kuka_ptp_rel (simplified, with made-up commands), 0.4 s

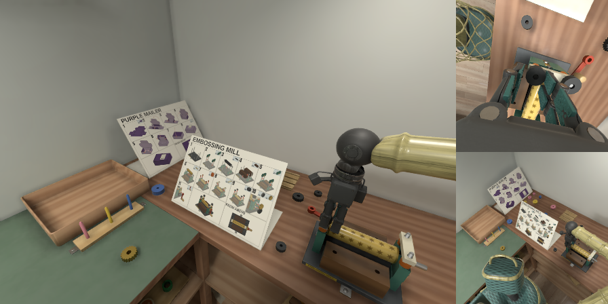R joints 116 28 75 112 111 79 -11, 629 23 163, 0 1 -100, 100 -1 0, 39. Torso joints 594. Base. Camera 127 49 598, 74 48 -47, 55 -84 0

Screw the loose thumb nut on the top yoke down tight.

PTP_REL {A1 -0.47, A2 -1.18, A3 0.14, A4 -1.75, A5 0.02, A6 0.16, A7 -0.51}
